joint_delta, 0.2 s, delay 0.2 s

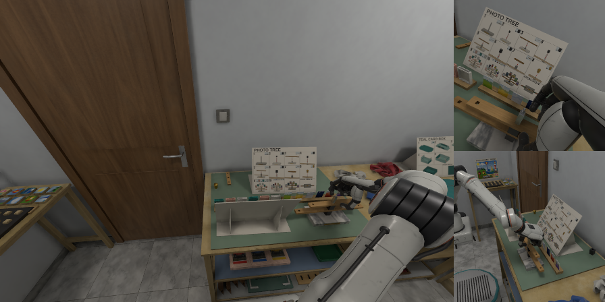R joints 61 40 76 23 77 -99, 506 -474 137, 1 26 -96, 100 2 2, 32, tips 24 30 162, 22 106 167, 9 62 105, -14 57 94, -30 56 85. Torso joints 527. Base. Camera 30 146 775, 84 -8 -53, -9 -100 0

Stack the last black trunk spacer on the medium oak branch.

R500500500500500500564t498454513i500541510m500500500r500500500l501499500 B500500500
